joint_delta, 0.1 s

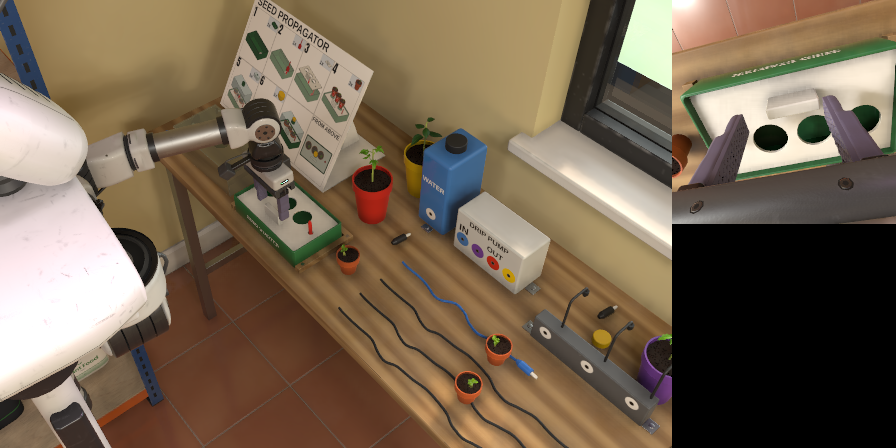R joints -89 84 88 109 96 93 156, 632 270 97, 1 1 -100, -7 100 0, 66. Torso joints 620. Base. Camera 135 -712 1217, 37 56 -74, 82 -57 -2

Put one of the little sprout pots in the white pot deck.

R525509477549483514446500 B500500500
